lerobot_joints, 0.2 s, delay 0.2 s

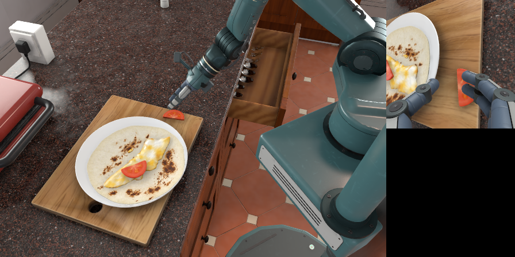R joints 36 -71 49 115 118 35 -31, 444 244 77, 12 69 -71, 71 -56 -43, 27, tips 0 -22 122, 10 20 123, -10 20 123. Torso joints 799. Camera -166 502 720, 58 -31 -75, -47 -89 0
{"j1.pos": 36.5, "j2.pos": -71.2, "j3.pos": 48.8, "j4.pos": 114.6, "j5.pos": 118.1, "j6.pos": 34.9, "j7.pos": -31.2, "grip.pos": 26, "thumb_x.pos": 0.0, "thumb_y.pos": -21.5, "thumb_z.pos": 122.2, "index_x.pos": 9.7, "index_y.pos": 20.3, "index_z.pos": 122.9, "middle_x.pos": -9.7, "middle_y.pos": 20.3, "middle_z.pos": 123.4, "t1.pos": 798.9}

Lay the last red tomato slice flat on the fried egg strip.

{"j1.pos": 34.0, "j2.pos": -65.8, "j3.pos": 50.4, "j4.pos": 114.3, "j5.pos": 119.5, "j6.pos": 33.1, "j7.pos": -19.8, "grip.pos": 26, "thumb_x.pos": 0.0, "thumb_y.pos": -21.6, "thumb_z.pos": 122.2, "index_x.pos": 9.7, "index_y.pos": 20.4, "index_z.pos": 122.9, "middle_x.pos": -9.7, "middle_y.pos": 20.4, "middle_z.pos": 123.3, "t1.pos": 798.9}
